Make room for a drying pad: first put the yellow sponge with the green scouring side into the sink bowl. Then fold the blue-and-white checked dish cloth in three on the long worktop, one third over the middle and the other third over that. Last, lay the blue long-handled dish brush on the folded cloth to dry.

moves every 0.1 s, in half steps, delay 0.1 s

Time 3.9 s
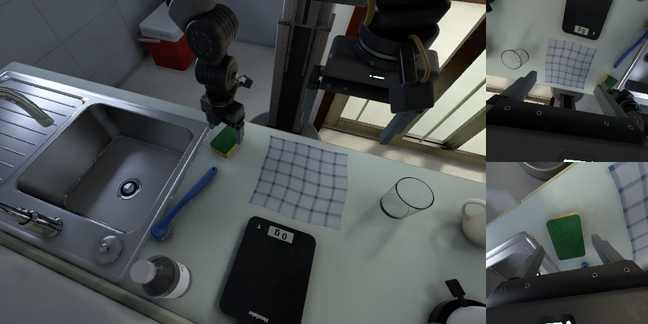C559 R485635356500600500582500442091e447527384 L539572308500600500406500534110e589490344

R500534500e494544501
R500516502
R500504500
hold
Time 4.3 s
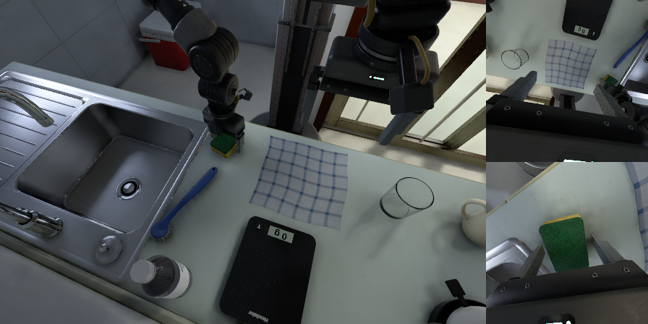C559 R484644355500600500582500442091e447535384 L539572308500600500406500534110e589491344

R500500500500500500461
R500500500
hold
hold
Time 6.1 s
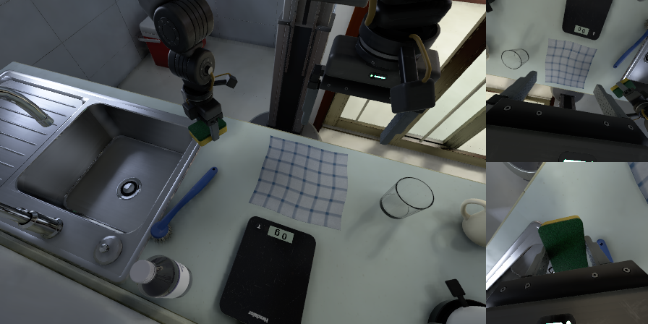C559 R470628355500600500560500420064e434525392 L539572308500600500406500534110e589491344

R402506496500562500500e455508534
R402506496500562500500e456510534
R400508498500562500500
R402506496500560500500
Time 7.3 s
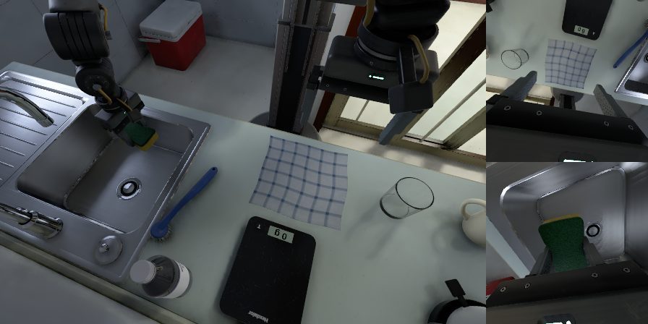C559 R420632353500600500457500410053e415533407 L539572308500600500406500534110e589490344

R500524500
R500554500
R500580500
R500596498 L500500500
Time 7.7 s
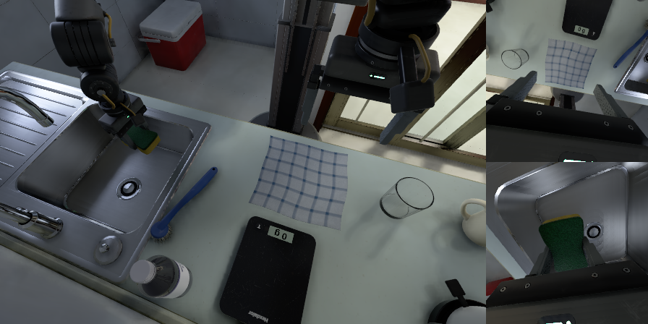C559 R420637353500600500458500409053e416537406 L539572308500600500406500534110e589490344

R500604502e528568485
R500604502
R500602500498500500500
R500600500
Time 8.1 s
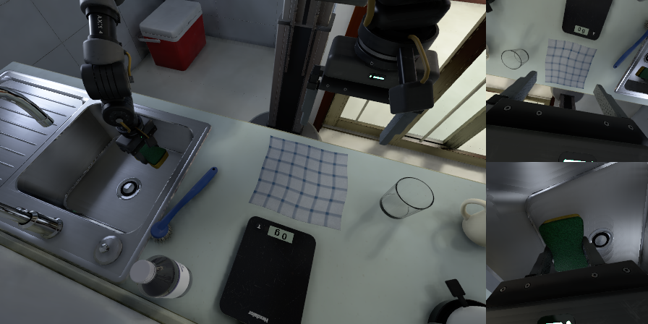C559 R420659353500600501458500409053e422552402 L539572308500600500406500534110e589490344

R500596498
R500588500
R502568500
R500544500500500500531
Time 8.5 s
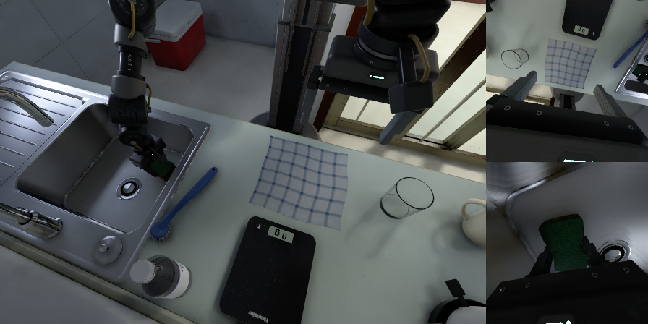C559 R420680353500600500458500409053e435571400 L539572308500600500406500534110e589490344

R500522498
hold
hold
hold
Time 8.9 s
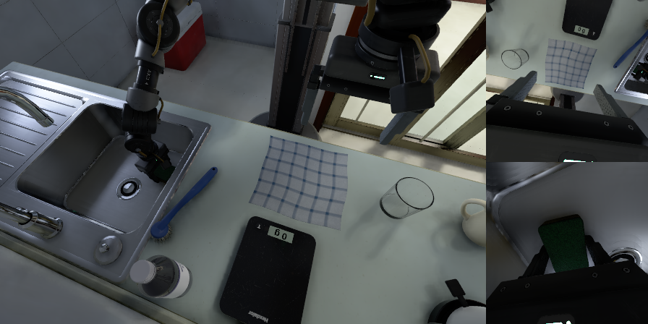C559 R420686353500600501458501409076e444579399 L539572308500600500406500534110e589490344

hold
hold
hold
R500472502
R500440502
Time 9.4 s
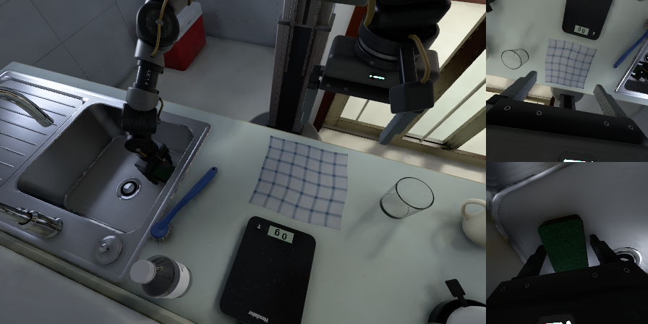C559 R420686353500600500458500409084e443579399 L539572308500600500406500534110e589490344

R498410498
R500396500500500500500
R500386500
R502386502
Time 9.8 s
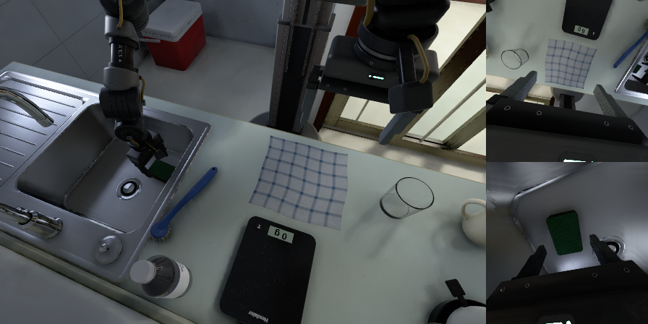C559 R420669353500600500458500409084e427562402 L538572308500600500406500534110e589490344

R502390502
R504390500502500498497
R520396502500500498497e477424514
R540406504500500498494e485434515 L502502502500502500495
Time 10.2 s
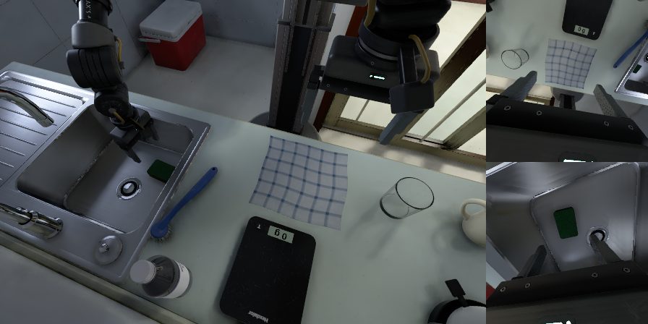C559 R420645353500600500458500409084e417545406 L539572308500600500406500534110e589490344

R572436507498498496500e491462505 L511516511500512500500
R598468510499498492495e501486494 L520534520500524500488
R610490509499496492500 L531552531500538500500
R614500507499496492496 L536564540500546500492
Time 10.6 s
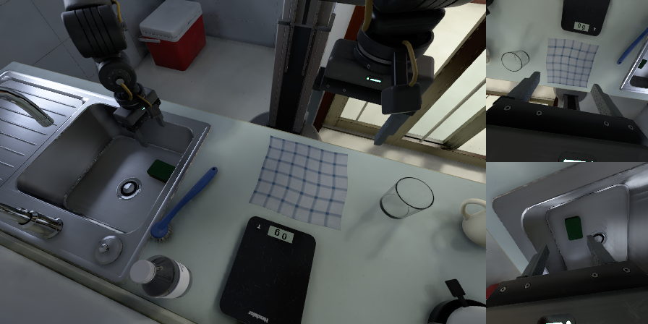C559 R435631354503600498459500409073e414535407 L541575310500600500410500543097e592491343

R616504509497498492500 L540570544500550500500
R613504511497498492495 L540570544500552500491
R609502511497496492500 L540570544502552500500e539524488
R614504509499496492496 L540570544502552500492e533524489
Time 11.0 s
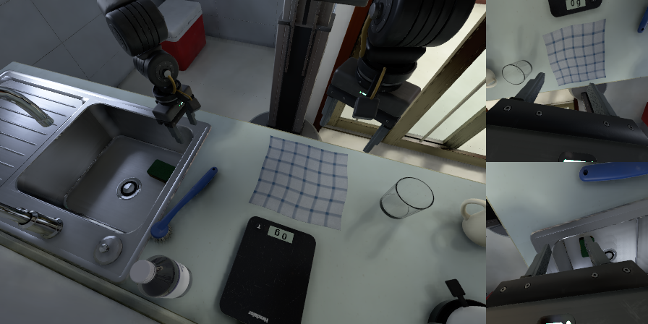C559 R459631356508600496461500408064e419538403 L549590319500600500431500573080e602497339

R612504509499498492500 L540570544500552500500
R612504509497498492495e548512464 L540572544500552500491e536550483
R614502509497496492500 L542572544500552500500e538556484
R612502509497496494495 L540570544500550500492e531552487
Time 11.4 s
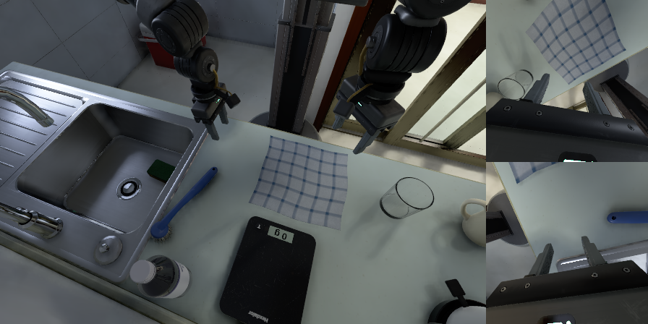C559 R484632358514599494463500407055e428542395 L558606329500600500465500594063e610504336

R613502511497496492500 L540570546500552500500e533562487
R609502511497498492496 L540568544500552500492
R612502509497498492500 L538570544500550500500e533566491
R604502508499496494500 L534564540500546500497e529566495
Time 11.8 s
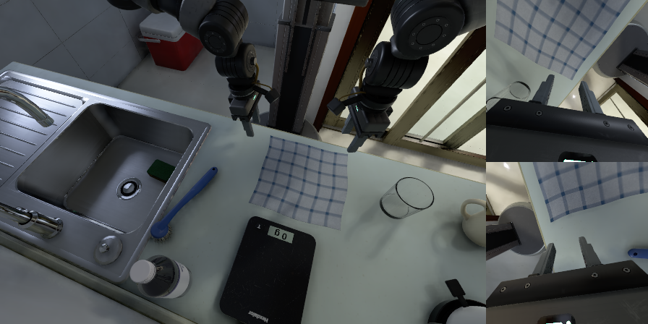C559 R509632360520598492465500406046e442545387 L567622339500600500504500600047e616517334

R584502508499496494500 L529550531500536500500e522550498
R560502506 L520534522500524500500
R528500503 L507516513500512500500
R506500503500500498497 L500504504
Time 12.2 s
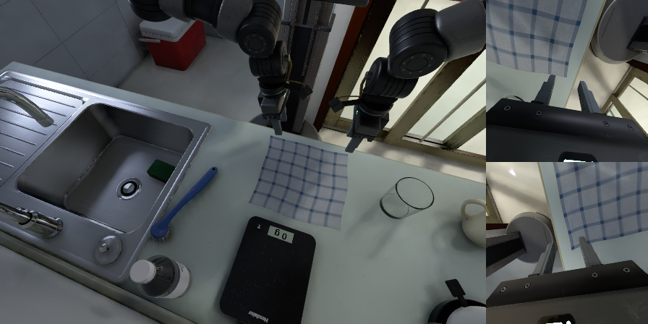C559 R527633361524597492467500406046e454548383 L573633345500600500531500595044e621528333

R498498500
L500498500
hold
hold
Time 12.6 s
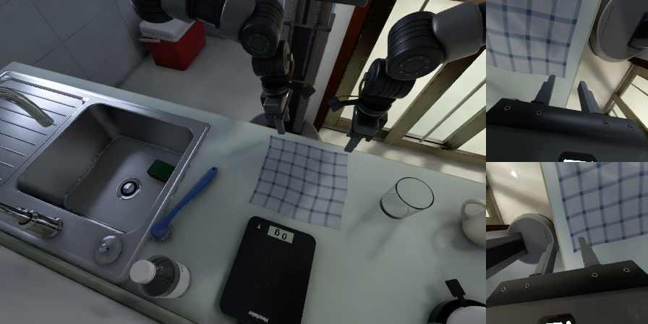C559 R528633362525597492467500406043e455549382 L573633346500600500533500594044e621529333

hold
hold
R493514489500498500484 L500500500500500500483
R488528479 L498504498
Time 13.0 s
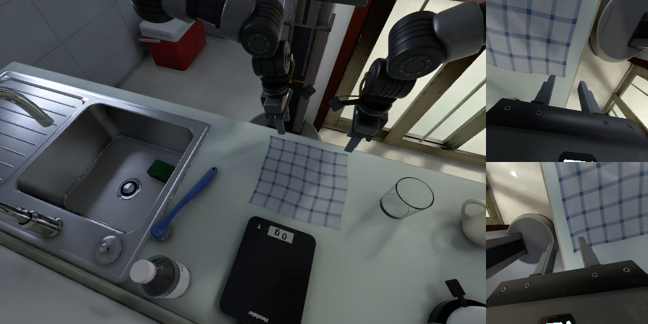C559 R528633361525597492467500406043e455549382 L573633346500600500533500594044e621529333

R488534481500498500500 L493522487
R493536489 L488538479500498500500
R496534496 L491542485
R500528498 L497540494500498500500
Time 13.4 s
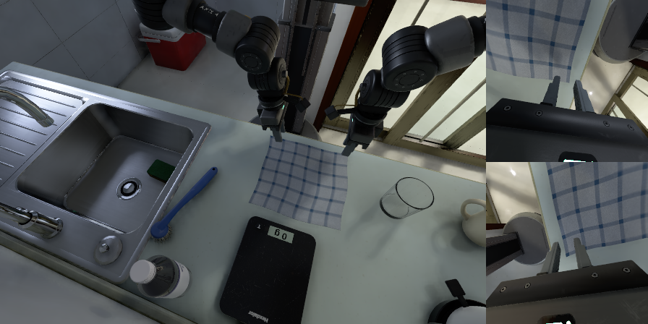C559 R526640358525597492468501405027e455553383 L571639343500600500532500595027e620532333

R500522500 L500534500
R500520500498500500491 L500530500500500500490
R498514498 L498516496e500522502
R497508494500500500483 L499508494500500500483e504510500
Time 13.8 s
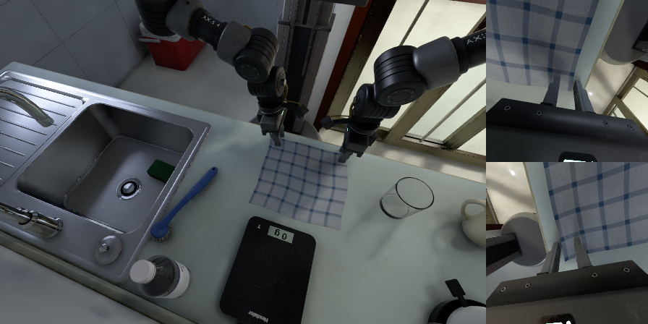C559 R526645358525597491468500405023e455557384 L571645342500600500532500595027e619538333

R497508492 L499508492e502506500
R497506492502500500495 L501508492502500500495
R495508489502500500495 L499508490502500500495
R497508492 L501508492
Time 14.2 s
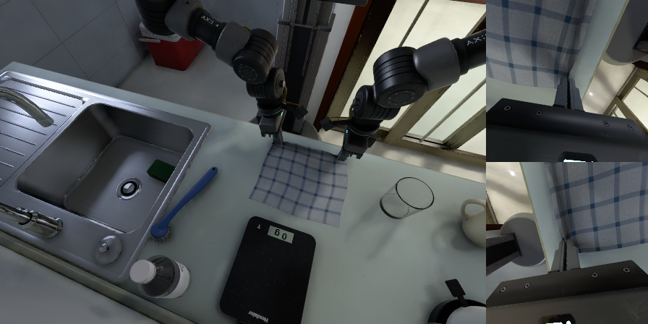C559 R526645356525596492468500405003e455557384 L570645341500600500532500595003e619539333

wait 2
L500508496
hold
R496504496 L500504496
R495486489 L499488490
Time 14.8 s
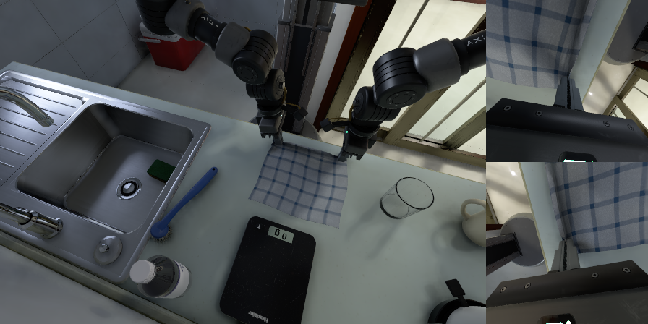C559 R525645356525596492469500405003e456557384 L570645341500600500532500595003e619539333

R492466481 L496466480
R491450473 L491448473
R487446467 L489444469
R484456456e503458492 L486456454
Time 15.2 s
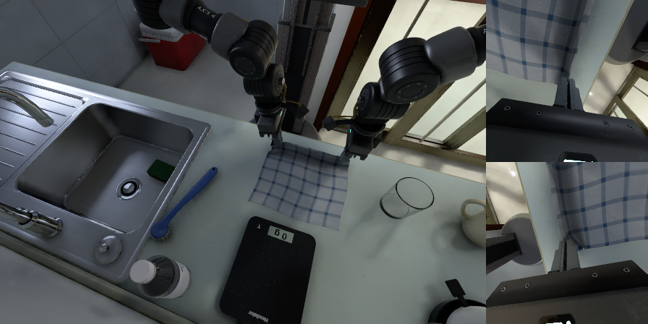C559 R524637351525597492468500405003e455552383 L569637336500600500532500595003e619534333

R481472444 L484474442
R480494438 L480496438e472492497
R480514440 L480512440e466502497
R483530450 L483528450
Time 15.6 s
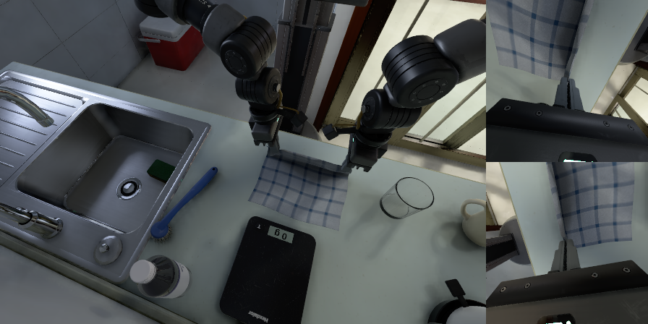C559 R520633339525597493468501405003e457546381 L565633324500600501532499595003e616530332

R486538462 L488540461
R491540473 L493542473
R494536481 L494536481498500500500
R497522492 L497520492
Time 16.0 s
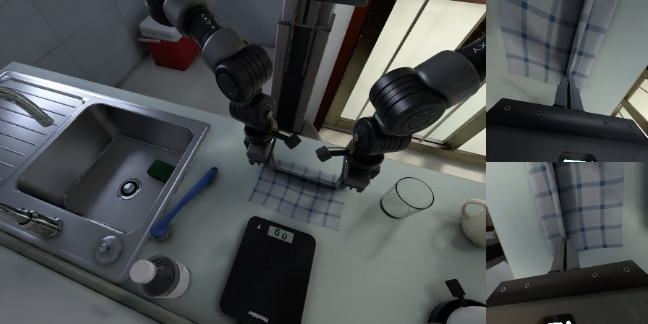C559 R517640331525597493468501405003e463550380 L562641316500600501532499595003e610535332

hold
hold
hold
hold
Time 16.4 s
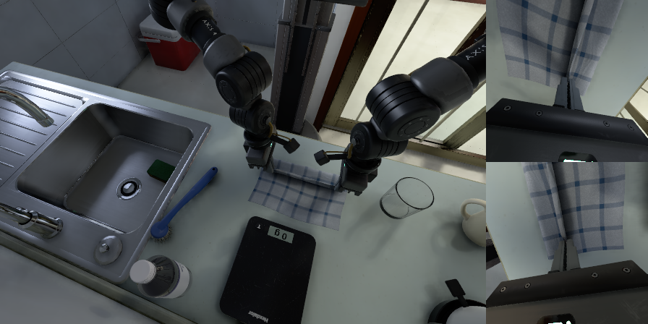C559 R517642330525597492468501405003e465551380 L562643315500600500532500595003e609537332

R500500500500500500523 L500500498500500500523
R498500500 L500500498
hold
hold
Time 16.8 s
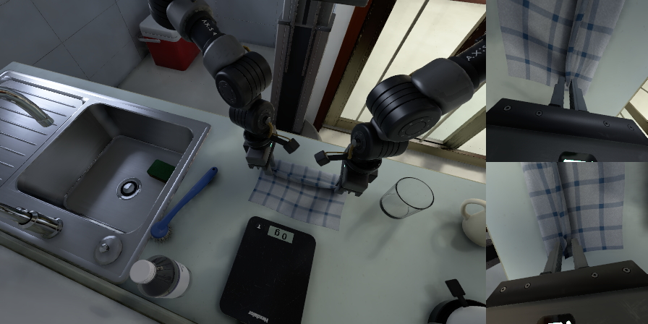C559 R517642330525597492468501405026e464551380 L562643315500600500532500595018e609537332

hold
hold
R500500498 L498500498
R499500494 L498500496
R495500485 L495502485
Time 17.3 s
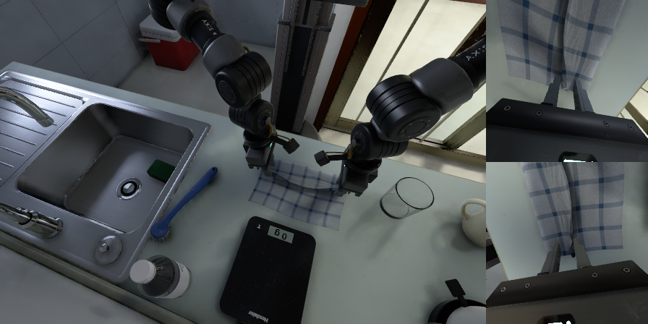C559 R517642330525597492468501405026e465551380 L562643315500600500532500595026e609537332

R491504471 L491504471
R488498461 L488498463
R486484456 L486484456
R486462458498500500504 L484462458500500500504
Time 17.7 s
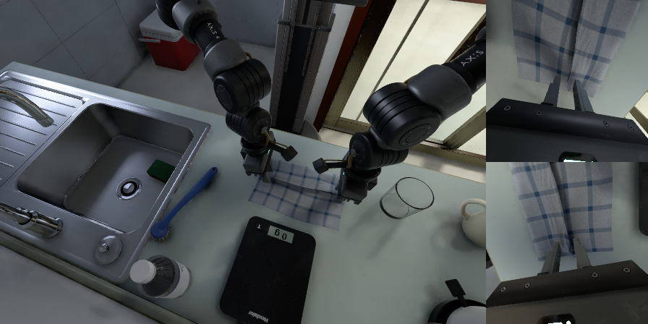C559 R515643324525597492468501405026e470551379 L560643309500600500532500595026e605538332

R488442461496500498500 L486442460
R484448454497502492514 L485446452498502500514
R480480438497504488500e563500496 L480476436
R479500432495504485504e580526500 L478500434500502500504
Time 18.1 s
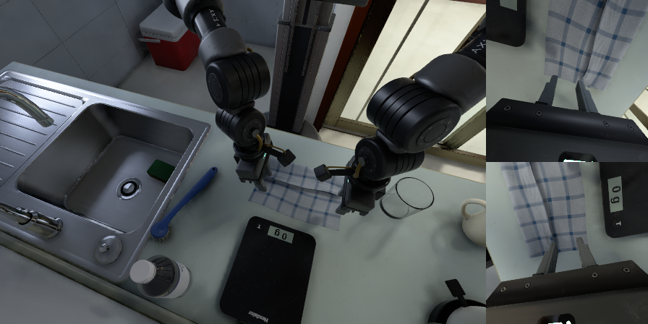C559 R512633315528596491468500405040e475546378 L557633300500600500532500595040e600533332

R486500442495502489500e562536506 L483508446
R491500469497500494500 L491504471
R497500490 L495498489
hold
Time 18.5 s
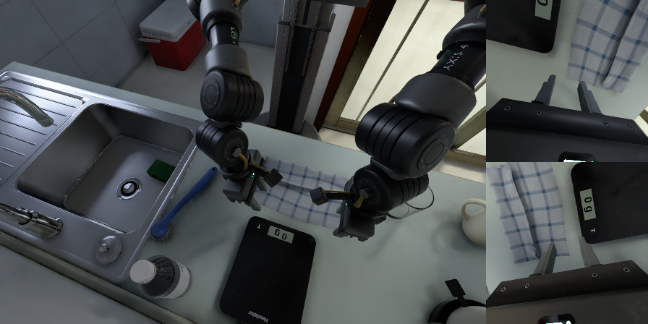C559 R508633303535593488467501406044e488552378 L553634288500600501533499594044e588537334

hold
hold
hold
R498520518500500500483e464488497 L503520512500500500483
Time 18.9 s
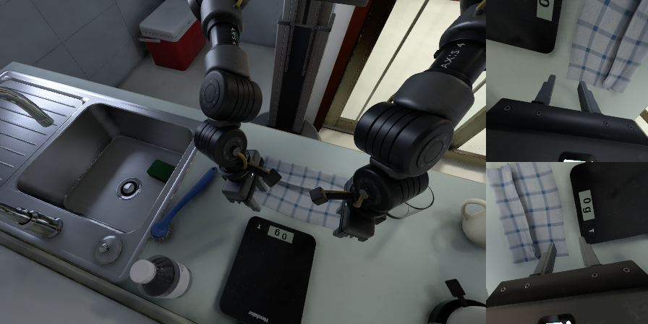C559 R508632303535593488467500406044e488552378 L553633288500600500533500594044e587537334

R501536534e438486498 L504538524
R501538526e460502502 L502544520
R499536510e500522504 L499538508
R500536504e520532506 L502534502
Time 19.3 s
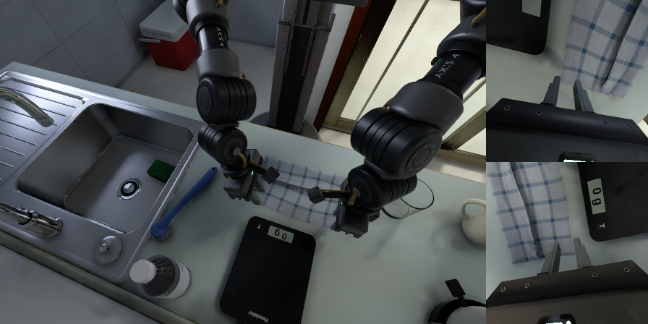C559 R508639308536593487467500406027e480551378 L554640291500600500533500594027e589540334

R504530502500500500491e522530506 L502528500500500500491
R502518504 L502516504
R501506508500500500492 L501506508500500500492
R501506510 L503506508
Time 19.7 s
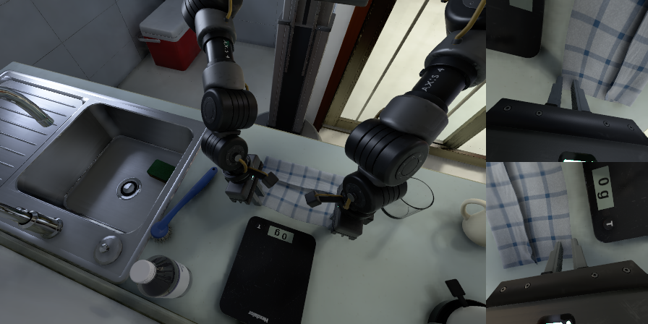C559 R509644308535593487467500406018e483556379 L554645292500600500533500594018e588544334

R503506508500500500495 L503506508500500500495
R503506508500500500495 L503506508500500500495
R501506508 L503506506
R501506506 L504506504
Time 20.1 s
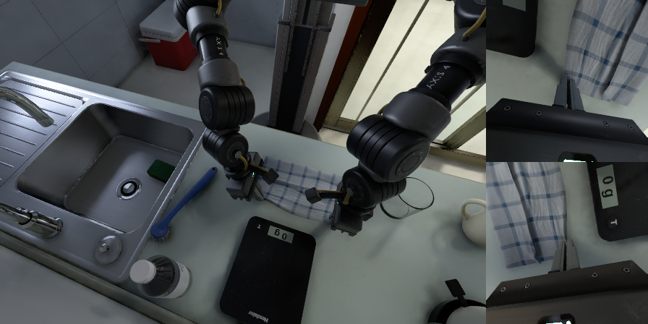C559 R509644310536592487467499406002e478555379 L554645294500600499533501594004e590544334

hold
L504506502502500498490
hold
L502506500
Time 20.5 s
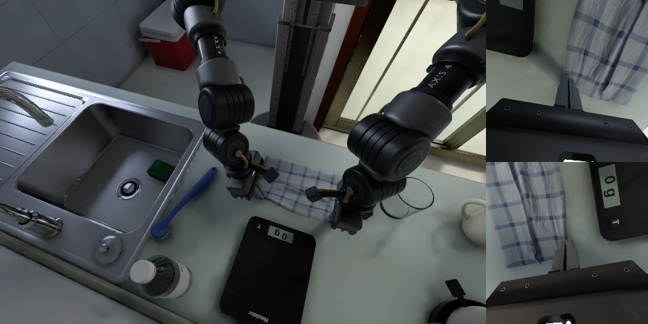C559 R509644310536592487467499406002e477554379 L555645294500600500533500594001e591543334

L502506500500500500500
hold
hold
R501488508 L505486507
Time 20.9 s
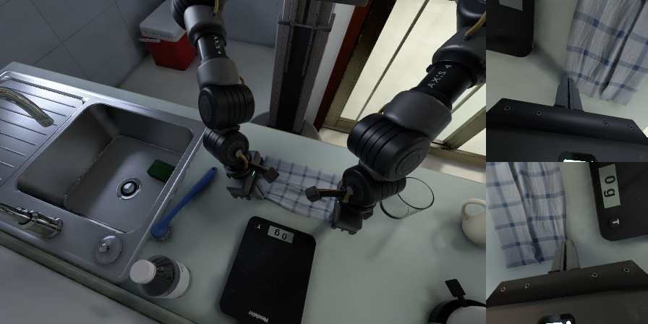C559 R509644310536592487467499406002e477554379 L555645294500600500533500594001e591543334

R504468517 L509466515
R508448523 L510450523
R511444533 L511446533
R514454544 L516456544
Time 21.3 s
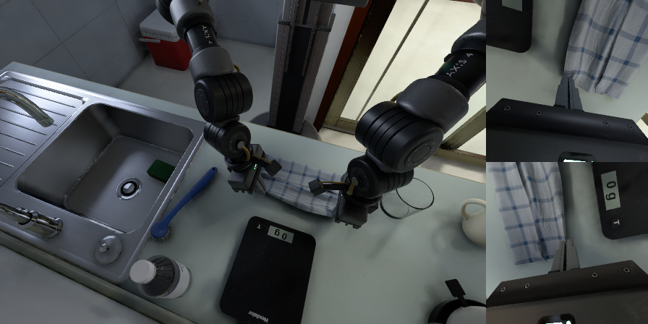C559 R510638313536593487467500406002e469548379 L556639297500600500533500594001e596538332

R517470552 L519470552
R517492556 L521492556
R519510554 L521510556
R515526548 L517526548
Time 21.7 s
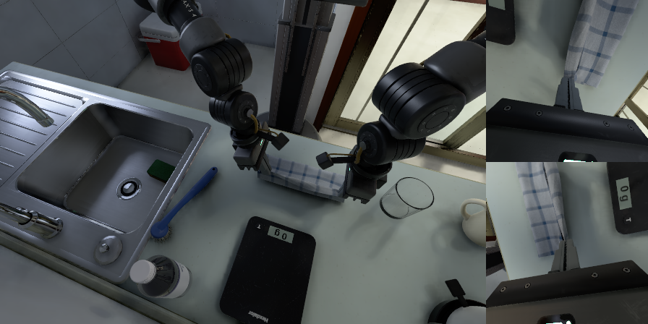C559 R514632324535593487466499406002e457543381 L560632308500600500533501594001e607532332

R514536540 L514536540
R509538529 L511540529
R506534519 L506534519
R503520510 L503518508
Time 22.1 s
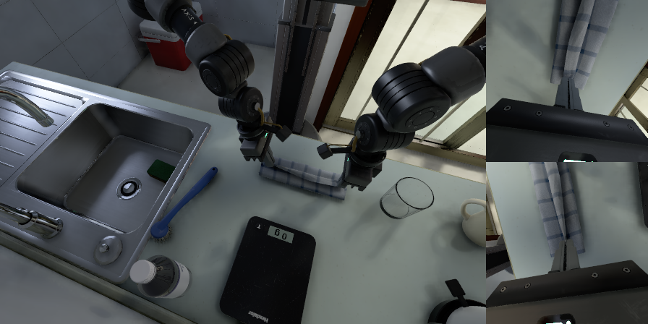C559 R517638333536593487467500406002e454548383 L563639317500600500533500594001e612537332

L502506504
hold
hold
hold
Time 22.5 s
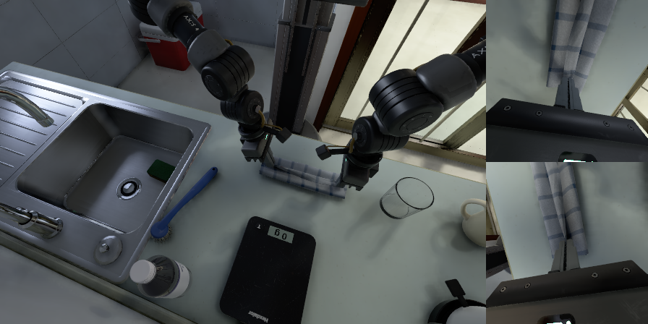C559 R517641334536593487467500406002e454550383 L563642318500600500533500594001e612538332

hold
R500500500500500500524 L500498500500500500525
R500500502
hold
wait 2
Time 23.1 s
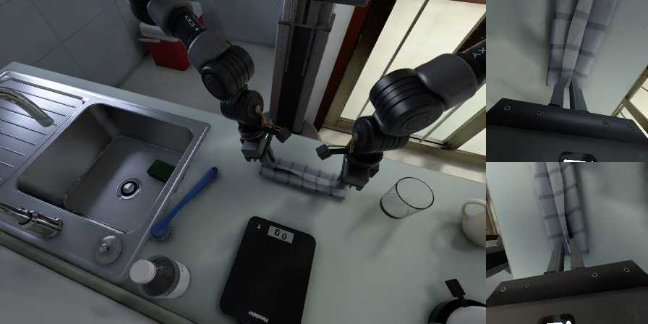C559 R517641334536593487467500406019e453550383 L563642318500600500533500594019e612538332

hold
L500500502
R502498504e502492496 L502500504
R504502517 L506502517
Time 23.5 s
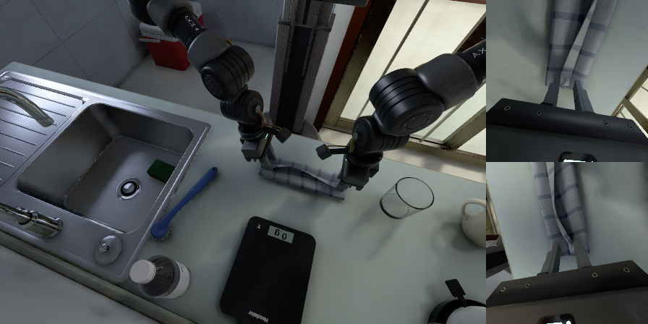C559 R517641334536593487467500406026e453550383 L563642318500600500533500594026e612538332

R511506533 L513506535
R516496546 L516496546
R516468546 L516466544
R499448526502512502503 L512438519
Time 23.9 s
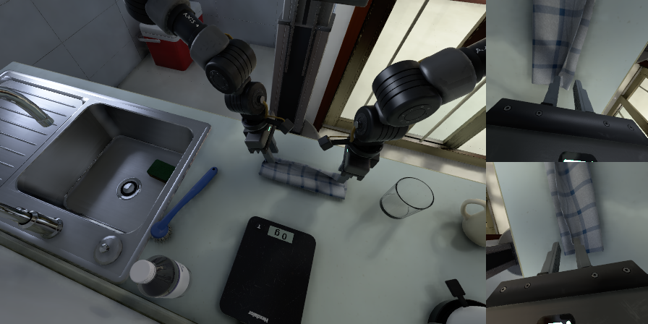C559 R520640342536593487467500406026e451550384 L566641326500600500533500594026e616539332

R468446497502534502500 L508426475
R444458472502552502506 L506428436
R432478459504562502500e475482510 L507440412e494452501
R430494457504564502503 L505448404
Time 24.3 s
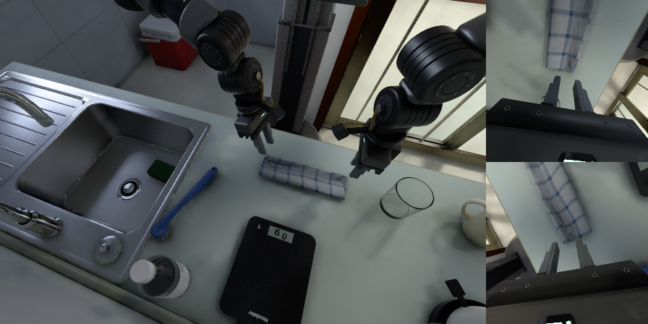C559 R512630340529593479441500419032e444545386 L568626318499600500533500594026e620529333

R426498459504566504500 L508450400
R427496461504566504504 L507450404
R427494463504566502500 L505448404
R427496463504566500503 L507452404
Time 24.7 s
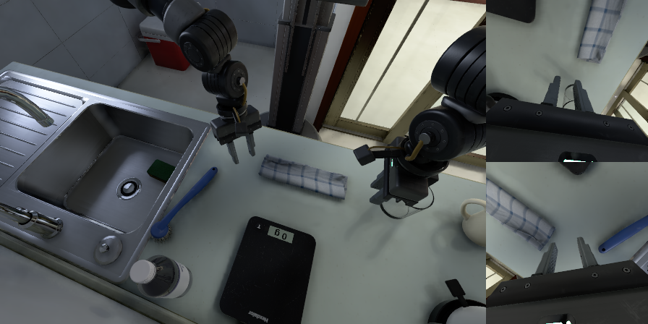C559 R496629331514595471410500457039e442544387 L569615297499600501533500594026e614522333

R425496461504566500500e511494493 L508452402
R427496463504564502503 L506458414
R427496463504566502500 L505466432
R431496465504566500503 L502478458
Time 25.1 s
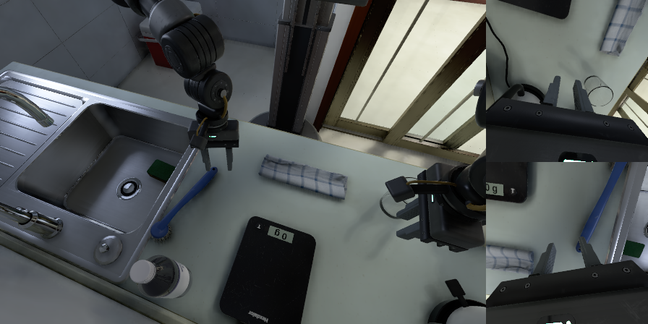C559 R480628323498596471400500506045e443543387 L571605277499600501533500594026e598521333

R431494467504564498500 L500488480
R440494472504556498500
R454496477502544500500
R471498485500528500500
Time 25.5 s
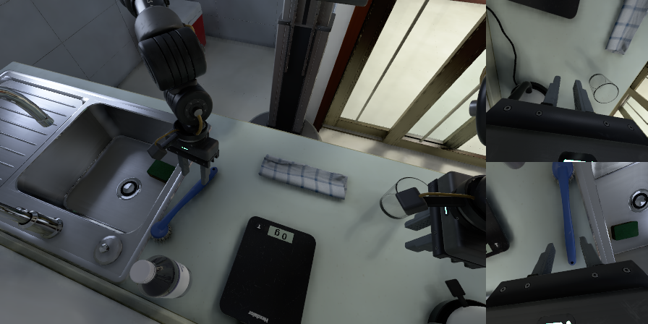C559 R466627316488597477413501549048e449544384 L571603273500600500533500594026e588524334

R486498495500512502500
R496498500500502502503
hold
R500500500500500500500
